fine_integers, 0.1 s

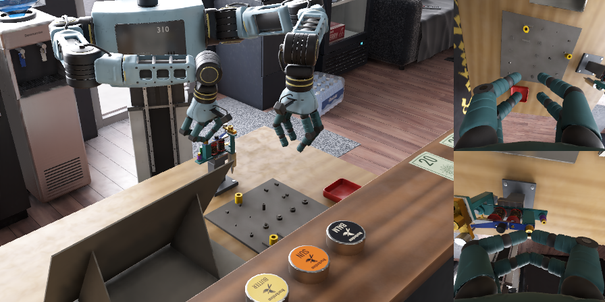R 347 108 973, -16 -13 -98, 65 -76 0, 4, tips 19 -10 108, 19 10 109, -19 5 108, -19 -5 108. L 558 318 1060, 0 0 -100, -72 -69 0, 24, tips 19 20 131, 19 -20 131, -19 -20 131, -19 20 131. Base. Camera 1593 21 1639, -86 11 -49, 14 99 -3
34730,10811,97291,28675,10687,-2972,355,1857,-996,10829,1857,979,10862,-1857,503,10760,-1857,-503,10761,55778,31825,105959,28850,-12320,32,2424,1857,2006,13117,1857,-2038,13140,-1857,-2039,13140,-1857,2041,13137,0,0,0

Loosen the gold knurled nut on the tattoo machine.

35907,10073,97041,23154,19042,-2544,0,1857,-48,10177,1857,-521,9666,-1857,-628,9816,-1857,629,9817,55803,31821,105915,28844,-12318,26,2435,1857,1996,13132,1857,-2047,13147,-1857,-2048,13147,-1857,2050,13144,2,1,1
